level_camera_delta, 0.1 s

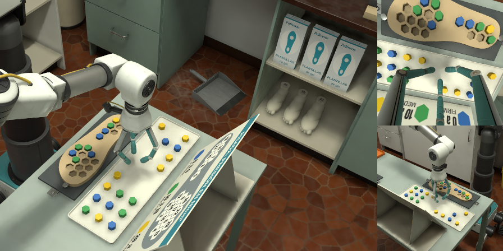R -55 1098 871, -1 100 0, 75 1 67, 31, tips 0 -22 199, 19 11 199, -19 11 199. Camera 1143, 7 74 67, 100 -9 0

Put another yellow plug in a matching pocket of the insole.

R551503495500509499499t500500500i500500500m500500500
